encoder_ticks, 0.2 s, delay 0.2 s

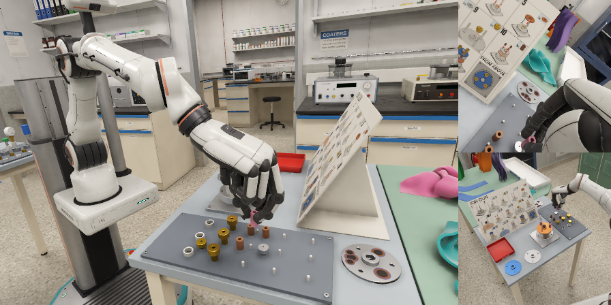R joints 4 24 81 14 47 -54, 776 29 94, 6 2 -100, 92 38 6, 4, tips 21 53 177, 34 77 179, 9 79 178, -14 60 80, -31 60 72. Torso joints 378. Base. Camera 1050 -327 373, -64 70 -33, 75 65 -7
2099,2323,2970,2210,2583,1429,4,21,53,177,34,77,179,9,79,178,-14,60,80,-31,60,72,378,0,0,2048

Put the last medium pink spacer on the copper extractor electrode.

2067,2229,3031,2232,2697,1273,0,23,66,172,33,69,176,9,73,175,-14,60,79,-30,59,72,378,0,0,2048
